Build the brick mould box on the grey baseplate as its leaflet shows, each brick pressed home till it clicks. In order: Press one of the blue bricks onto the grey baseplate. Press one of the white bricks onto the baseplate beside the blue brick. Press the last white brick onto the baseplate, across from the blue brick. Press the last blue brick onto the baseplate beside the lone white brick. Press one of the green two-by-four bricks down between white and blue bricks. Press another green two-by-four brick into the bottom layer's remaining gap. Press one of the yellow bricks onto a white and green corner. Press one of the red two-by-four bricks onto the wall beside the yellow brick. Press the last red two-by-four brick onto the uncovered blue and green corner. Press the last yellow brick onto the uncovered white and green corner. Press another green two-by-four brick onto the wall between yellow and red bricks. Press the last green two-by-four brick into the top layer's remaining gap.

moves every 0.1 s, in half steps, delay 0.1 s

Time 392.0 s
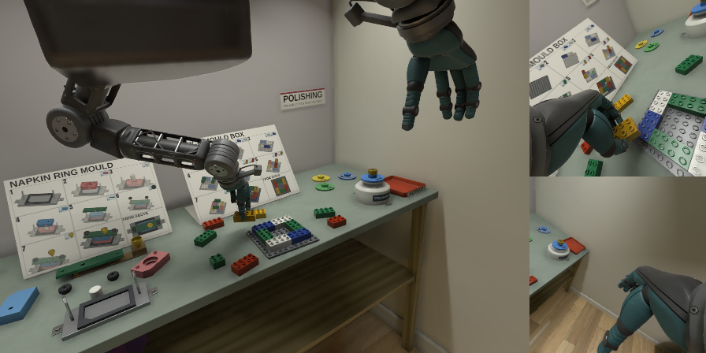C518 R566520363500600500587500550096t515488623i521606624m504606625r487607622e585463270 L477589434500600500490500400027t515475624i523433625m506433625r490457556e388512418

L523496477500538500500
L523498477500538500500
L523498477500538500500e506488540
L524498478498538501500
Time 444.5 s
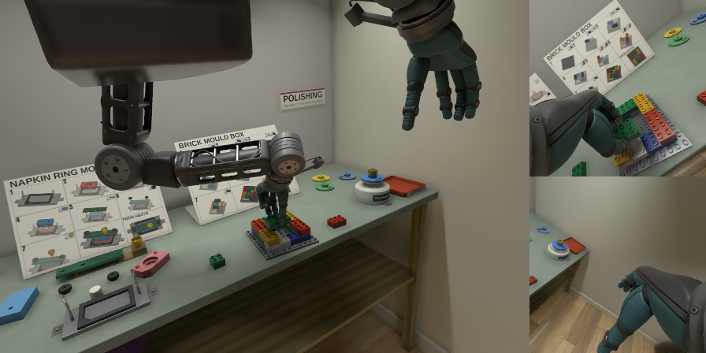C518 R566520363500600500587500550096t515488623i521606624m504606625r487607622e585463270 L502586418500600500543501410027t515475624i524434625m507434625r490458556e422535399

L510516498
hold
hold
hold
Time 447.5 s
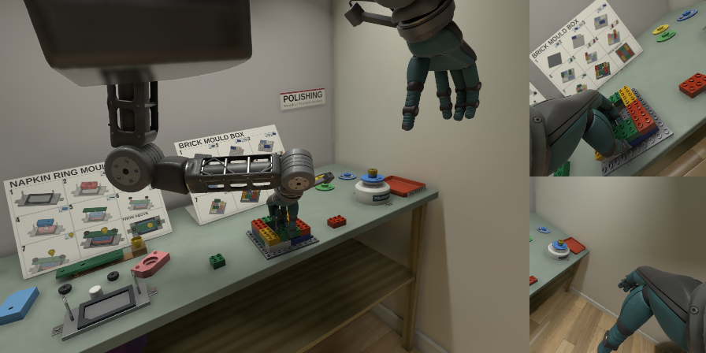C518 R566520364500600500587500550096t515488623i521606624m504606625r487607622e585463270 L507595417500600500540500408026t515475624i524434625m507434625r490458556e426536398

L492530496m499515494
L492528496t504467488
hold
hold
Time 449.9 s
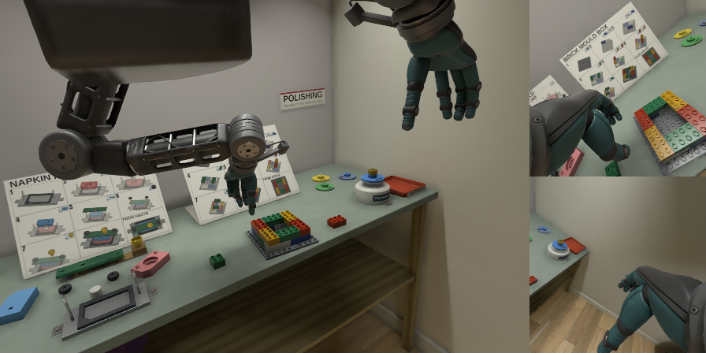C518 R566520363500600500587500550096t515488623i521606624m504606625r487607622e585463270 L482574415500600499540500408046t515484624i524423625m507423625r490460566e401525391

hold
hold
hold
hold
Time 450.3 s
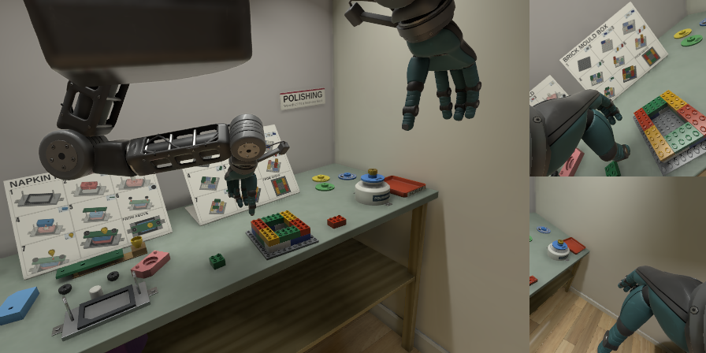C518 R566520363500600500587500550096t515488623i521606624m504606625r487607622e585463270 L482574415500600500540500408046t515484624i524423625m507423625r490460566e401525391

hold
hold
hold
hold
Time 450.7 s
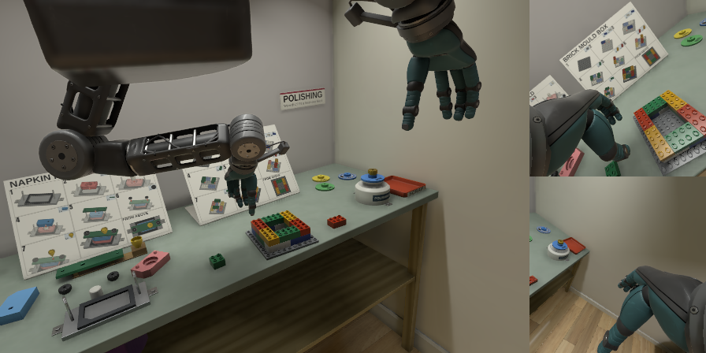C518 R566520363500600500587500550096t515488623i521606624m504606625r487607622e585463270 L482574415500600500540500408046t515484624i524423625m507423625r490460566e401525391

done
